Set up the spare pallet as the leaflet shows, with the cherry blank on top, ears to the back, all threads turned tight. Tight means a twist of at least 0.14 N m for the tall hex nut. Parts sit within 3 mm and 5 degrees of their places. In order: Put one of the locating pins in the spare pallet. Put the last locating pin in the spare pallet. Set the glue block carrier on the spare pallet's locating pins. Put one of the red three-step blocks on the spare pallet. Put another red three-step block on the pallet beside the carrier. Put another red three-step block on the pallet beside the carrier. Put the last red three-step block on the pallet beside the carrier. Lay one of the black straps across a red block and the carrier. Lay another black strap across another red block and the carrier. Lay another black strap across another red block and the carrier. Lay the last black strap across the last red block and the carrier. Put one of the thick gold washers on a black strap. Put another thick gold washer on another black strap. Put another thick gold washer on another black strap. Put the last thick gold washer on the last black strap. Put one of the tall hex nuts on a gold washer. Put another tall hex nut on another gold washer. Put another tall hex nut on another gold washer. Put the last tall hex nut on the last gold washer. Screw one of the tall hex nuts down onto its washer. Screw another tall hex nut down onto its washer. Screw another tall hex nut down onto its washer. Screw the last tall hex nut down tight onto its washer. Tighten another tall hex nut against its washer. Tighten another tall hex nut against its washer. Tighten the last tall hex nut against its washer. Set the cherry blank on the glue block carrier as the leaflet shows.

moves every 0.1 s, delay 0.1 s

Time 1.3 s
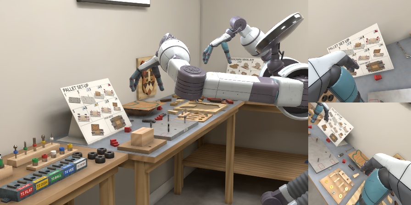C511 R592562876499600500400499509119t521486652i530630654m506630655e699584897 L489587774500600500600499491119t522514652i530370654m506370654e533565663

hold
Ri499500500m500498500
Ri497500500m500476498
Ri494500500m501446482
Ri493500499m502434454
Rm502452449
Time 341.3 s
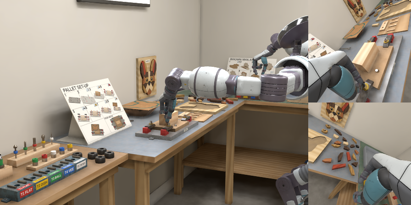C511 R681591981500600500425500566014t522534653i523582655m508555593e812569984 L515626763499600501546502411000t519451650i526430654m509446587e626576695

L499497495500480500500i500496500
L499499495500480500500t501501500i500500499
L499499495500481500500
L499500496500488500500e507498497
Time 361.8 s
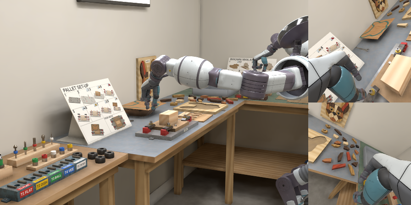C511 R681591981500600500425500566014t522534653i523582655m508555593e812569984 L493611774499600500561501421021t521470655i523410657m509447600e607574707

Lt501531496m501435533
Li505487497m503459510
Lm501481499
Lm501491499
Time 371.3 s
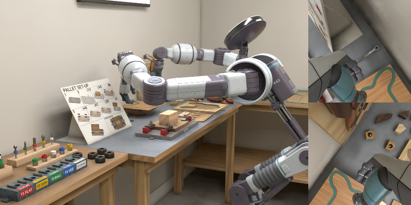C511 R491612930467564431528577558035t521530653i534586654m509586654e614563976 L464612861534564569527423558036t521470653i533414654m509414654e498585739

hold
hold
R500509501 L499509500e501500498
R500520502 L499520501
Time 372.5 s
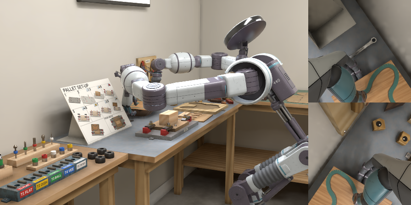C511 R487631924466564431528577558035t521530653i534586654m509586654e610570975 L467631869534564569528423558036t521470653i533414654m509414654e497593743

hold
hold
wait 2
R500500500500500499500t500503500i500498500m500497500 Lt500497500i501503500m500503500
Rt500504500i500496500m500495500 Lt500495500i501504500m500505500
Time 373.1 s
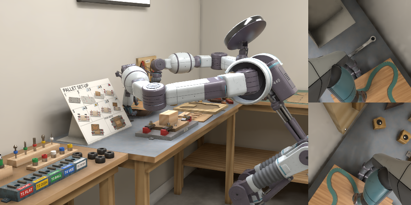C511 R487631923466564431528577558035t521530653i534586654m509586654e609570975 L467631870534564569528423558036t521470653i533414654m509414654e497593744

Li500504500
Rt500503500i500496500m500495500 Lt500496500i500504500m500505500
Rt500503500i500496500m500495500 Lt500497500i500504500m500505500
Rt500503500i500496500m500495500 Lt500497500i500504500m500505500
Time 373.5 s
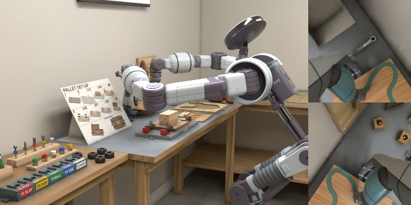C511 R487631923467564431529576558028t521534653i534582654m509581654e609570974 L467631870534564569528423558027t521466653i534418654m509418654e497593744

Rt500503500i500496500m500495500 Lt500497500i500505500m500505500
Rt500503500i500496500m500495500 Lt500497500i500505500m500505500
Rt500504500i500496500m500495500 Lt500496500i500505500m500505500
Rt500504500i500496500m500495500 Lt500496500i500505500m500505500
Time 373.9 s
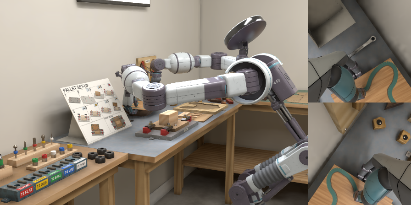C511 R487631923467564431529576558019t522537653i534577654m509575654e609570974 L467631870534564569528423558018t522463653i534423655m509425654e497593744

Rt500504500i500496500m500495500 Lt500496500i499500500m500501500
Rt500504500i500496500m499500500 Lt500496500i500499500
R500499500t499504500i500495500m500501499 Lt500496500
R500497500t499504500i499500500 L500498500t499496500
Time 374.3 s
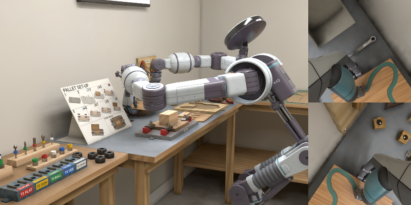C511 R487631923467564431529576558009t522542653i534572655m509570655e609570974 L467632870534564569528423558010t522457653i534426655m509428655e497593744

R500490500t500502500i499501500 L500490500t499496500
R501480499t501508497i498493498m499494498 L501480500t500496500
R507466496t502518493i498486495m499488495e506487502 L507466496t500496500m500501499e499483498
R516457493t503525489i497482493m499485493e511485503 L516458492t500496500e500480493
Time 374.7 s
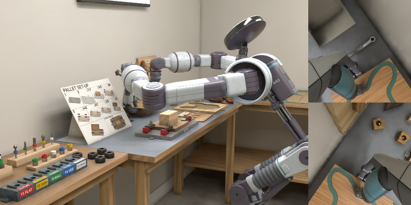C511 R487628923467564431529577557006t522547653i534574655m509572654e609568974 L467628870534564569528423558008t521453653i534423655m509426655e497592744

R526458488i498485494m499487494e518484506 L525457487t500497499i499506498m500505498e502482487
R532464485e522485507 L532464484t502487495i498511497m499511496e504486482
R537473482m498487494e525488508 L536471481t503477490i497516495m498515493e505489480
R540479481e526490508 L539477480t503475488i497516494m498515492e506492479
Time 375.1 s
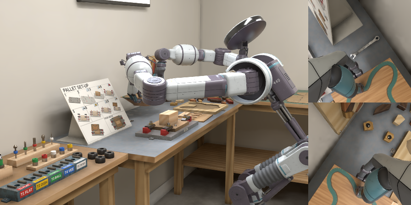C511 R496612919466564431528577557000t522549651i534570654m509570654e616562976 L476613865533564569528423558004t521450653i534424655m509426655e498585739

R543483480e527493508 L542483478t503476489m499516492e507494478
R544485479e527494507 L543485478e508494477
R544488478e526495505 L544489477i498513496e509494476
R544491479e527496506 L544491477e509493477
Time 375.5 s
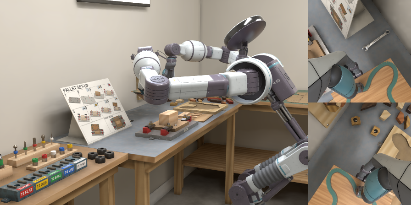C511 R513604910466564431528577557000t522549651i534570654m509570654e628560980 L493605857533564570528423557000t521448652i533427654m509427655e501582729

R545494479501499499500e525497505 L544493477
R544494479e524496504 L544493478
R542495480e522496503 L542495479
R539496481e520498503 L538497480
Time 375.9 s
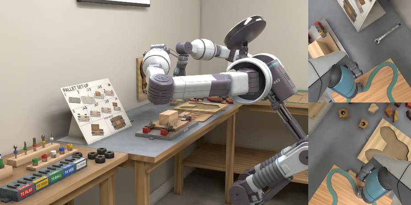C511 R531602902466564431528577557000t522549651i534570654m509570654e639558982 L511602848533564570528423557000t521448652i534426654m510427655e505580720

R529497486e513500502 L528497486
R518498492e508498501 L518498491
R508500497e502498500 L508499496
L502500498
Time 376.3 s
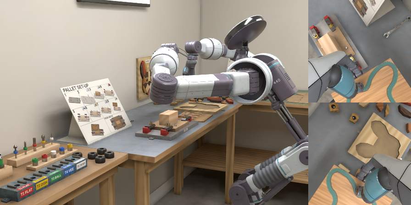C511 R544600896466563431528577557000t522549651i534570654m509570654e646558983 L524601842533564570528423557000t521448652i534426654m510427655e507579714

hold
Rt503522491m499486492
hold
hold
R501499500
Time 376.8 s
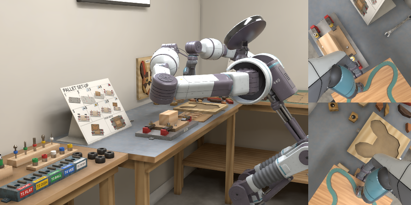C511 R544601895467563430528577557000t522549651i534570654m510570654e646558983 L524601842534564569528423557000t521447652i534426654m510427655e508579714

R502498501
R502498501502500500500
hold
hold
hold
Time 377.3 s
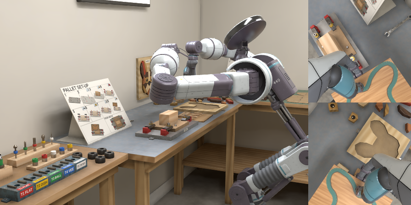C511 R545601895466564431528577557000t522549651i534570654m510570654e647558983 L524601842534563569528423557000t521448652i534426654m510427655e508579714

B499502500
B498505500
B498510500
B497515500
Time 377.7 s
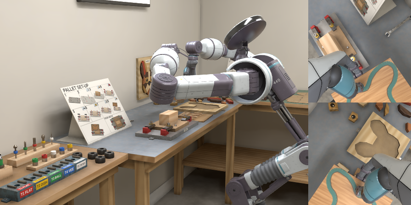C511 R545601895466564431528577557000t522549651i534570654m510570654e647558982 L524601841534564569528423557000t521448652i534426654m510427655e508579713

B496519500
R500499499 B495523500
B494527500
B493530500
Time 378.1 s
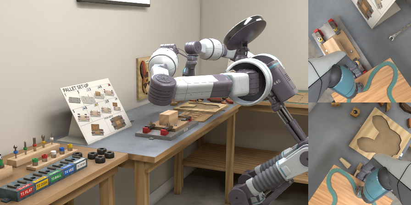C511 R542601886466564431528577557000t522549651i534570654m510570654e645558975 L522601833534564569528423557000t521448652i534426654m510427655e506579706

B493532500
B492534500
B492537500
Lt503478491m498516492 B492538500
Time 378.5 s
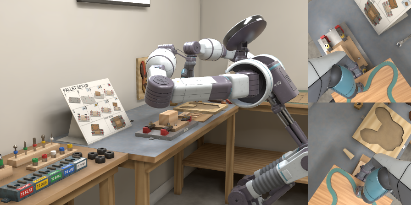C511 R539601872466564431528577557000t522549651i534570654m510570654e642558962 L519601819534564569528423557000t521448652i534426654m510427655e503579693

Ri497488496m497485492 B492539500
B491540500
B491540500
B491540500
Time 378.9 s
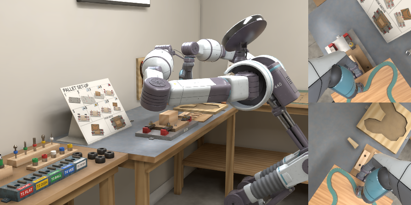C511 R535601856466564431528577557001t522549651i534571654m509570654e638558946 L515601803534563569528423557000t521448652i534426654m509428655e499579677

B491539500
B492537500
B492535500
L500499500 B493533500
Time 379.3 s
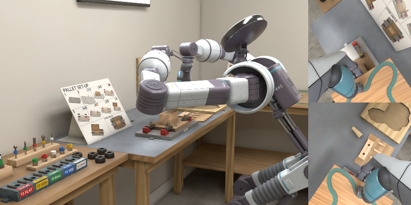C511 R531601840466564431528577557001t522549651i534571654m509570654e634558930 L511601786534563569528423557000t521448652i534426654m509428655e495579660

B493530500
B494527500
B495524500
B496520500
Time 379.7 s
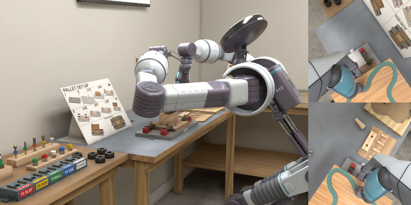C511 R529601828466564431528577557001t522549651i534571654m509570654e631558917 L508601774534563569528423557000t521448652i534426654m509428655e492579648

Rt503521492i497487495 B496516500
B497512500
B498507500
hold
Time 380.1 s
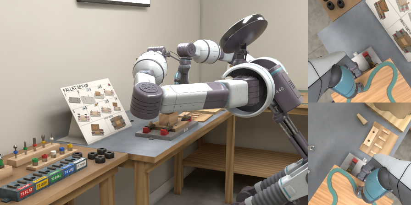C511 R527601821466564431528577557001t522549651i533571654m508570654e629558910 L507601768534563569528423557000t521448652i534426654m509428655e490579640

hold
hold
R499505500501500500500 L499505499500500501500
R497510499501499501500 L498510498
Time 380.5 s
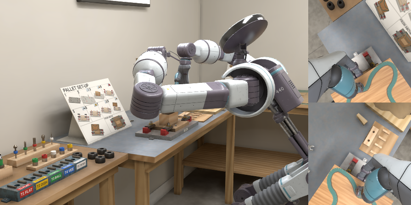C511 R527601822466564431528577557001t521549652i533571654m508570654e629558909 L507601768534563569528423557000t521448652i534426654m509428655e490579640

R497512499 L498512498500499501500
R498508500 L499508499
R500505500 L500505500
R501503500 L501503500
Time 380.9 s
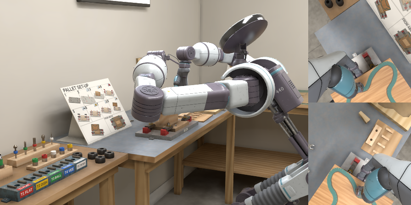C511 R526605821466563430526578557000t522549652i533571654m508570654e629560910 L506606768533563571527422556000t521448652i534426654m509428655e491581638

R501502500 L501502499t502478490m498517491
R501502500502500499500 L500502499
hold
hold
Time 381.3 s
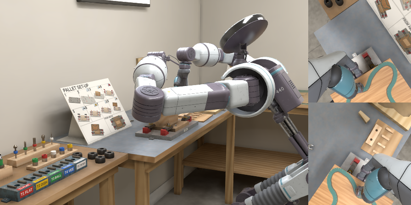C511 R526607821466564431527577558001t522549652i533571654m508569654e629560910 L506607768533563571527422556000t521448652i533427654m507429654e491582638

Li499511496m500515492
hold
Rt502521491m499485491 L501500500
R500498500 L500498500
R500495500 L500495500
L500495499
R500498499 L500497498
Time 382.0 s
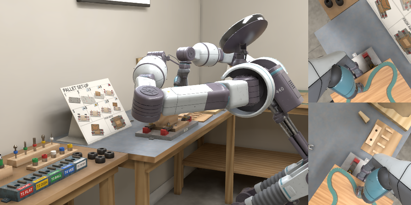C511 R526606821466564431527577558000t521549651i533571654m509569654e629560909 L506606768533563571527422556000t521448652i534427654m508429654e491582638

R500501499 L500501498
R500502500 L500502499
R500501500 L500502500
R501501500
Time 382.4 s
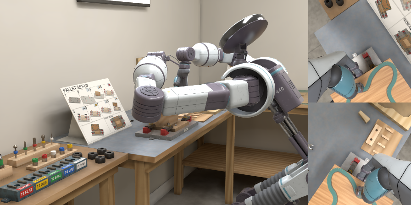C511 R526607821466564431527577558001t521549651i533571654m509569654e628560909 L506607767533563571527422556000t521448652i534427654m508429654e492582637

Re499504501 L500500499
hold
hold
R500499500 L500499500500500500500
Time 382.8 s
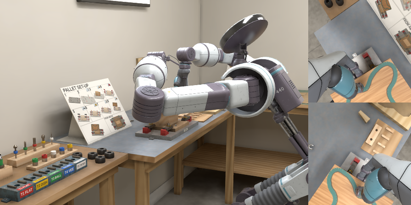C511 R526607821466563431527577558001t521549651i533570654m509569654e628560910 L506607767533563571527422556000t521448652i534427654m508429654e492582637

hold
hold
hold
L500499500500500500500
hold
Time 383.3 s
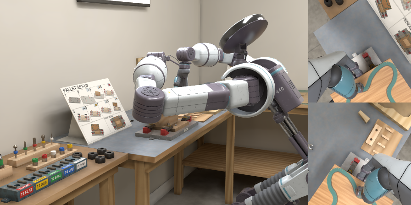C511 R526607821466564431527577558000t521549651i533571654m509569654e628560910 L506607767533562571527421556000t521448652i534427654m508429654e492582637

hold
Lt501478491
Rt501520493i498488496 Lt501479491
R500500500500500500500t500510497i499494498m499493496 L501500500t501490496i499505498m500507496
R500501499t500500499i500499500m500499500 L501501499498501502500t501500500i500500501m500501500
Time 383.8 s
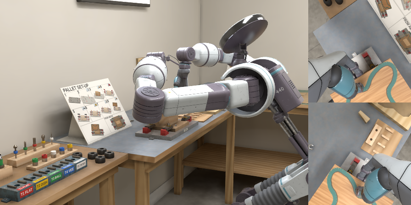C511 R526606821466564431527577558001t521549651i533571654m509569654e628560910 L506607767533561572526421555000t521448652i534427654m508429654e492582636

Rt500499500i500501500m500501500 L501501499497501502500t500501500i500499500m500499500
L500501500
Rt500499500i500500499m500501499 Lt499500499i500500499m500499499
Rt500499500i500501500 Lt500501500i500499500m500499500
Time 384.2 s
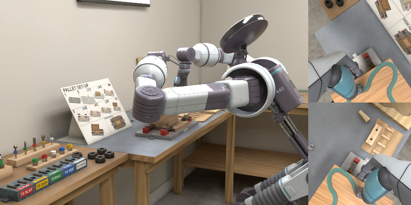C511 R526607821466563430527578557004t521547652i533573655m509571654e629560910 L506607767533563570528422557004t521450652i534425655m508427655e492582637

R502500505t500494500i500505500m500506500 L498500495t500506500i500495500m500495500
R507497513t500488501i500510500m500511500 L494498487t500514501i500490500m500491500
R510488520t500482501i500512500m500513500 L491488480t500519501i499489500m501489500
R511475522t500488501m500509500 L490475477t500514501i499491500m501492500
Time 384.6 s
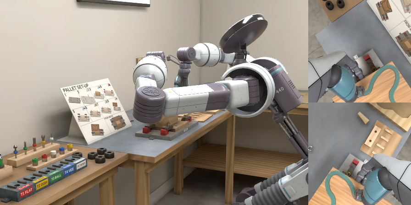C511 R528606824466564431527577558021t521538652i533580654m509580654e631560910 L504607764533563570528423557021t521460652i534418654m508420655e493582635

R509465517t500494501e515495500 L492465482i499496500
R506461510e507491499 L494462489i500500501
R502467505e500490498 L497466496i500502500
R500476503e498491498 L498476499
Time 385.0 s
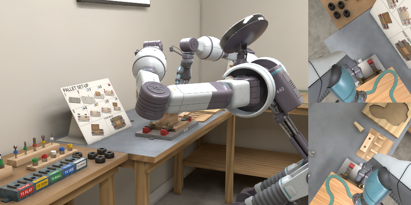C511 R531592830466564431527577558037t521529653i533586655m509586654e638558910 L501592757533563570528423557037t521471653i534412655m509414655e496577630

R500487501 L500488500
L500494500
hold
hold
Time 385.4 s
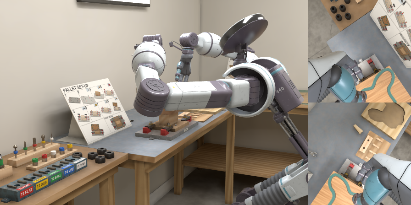C511 R531587831466564431527577558036t521529653i533586655m509586654e637556909 L501587757533564570528423557037t521471653i533414655m509414655e495575632

hold
hold
hold
R499500499
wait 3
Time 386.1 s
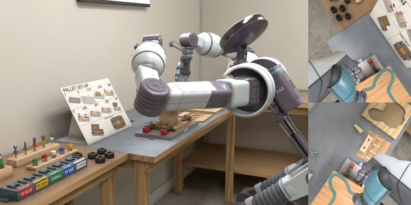C511 R531587831466564431527577558036t521529653i533586655m509586654e637556909 L501587757533563570528423557037t521471653i533414655m509414655e495575632

hold
hold
hold
hold
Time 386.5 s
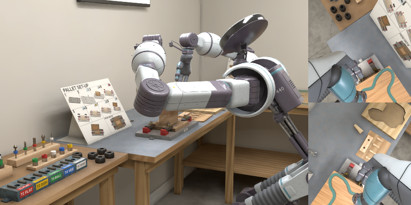C511 R531587831466564431527577558036t521529653i533586655m509586654e637556909 L501587757533563570528423557037t521471653i533414655m509414655e495575632

hold
hold
hold
hold
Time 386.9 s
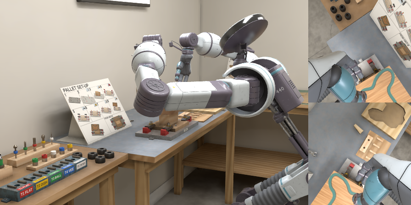C511 R531587831466564431527577558036t521529653i533586655m509586654e637556909 L501587757533563570528423557037t521471653i533414655m509414655e495575632

done
